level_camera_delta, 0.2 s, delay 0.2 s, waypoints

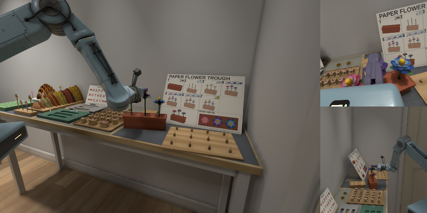R -74 108 703, 41 -2 91, 91 -3 -41, 0. Camera 1084, 0 26 97, 100 -2 0

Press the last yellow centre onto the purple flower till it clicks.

R500509500495500505501
